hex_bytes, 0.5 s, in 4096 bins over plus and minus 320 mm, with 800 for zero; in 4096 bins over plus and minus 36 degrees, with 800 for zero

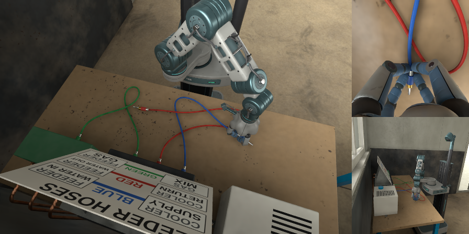R 233 812 341, 0 100 0, 99 0 13, 14, tips 0 -11 158, 15 0 158, 0 22 156, -19 0 156. Base. Camera 830, -4 88 47, 100 4 0

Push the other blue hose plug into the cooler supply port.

7E27FA7A87FE7FE872FFF800800800800800800800800800800800800800800800
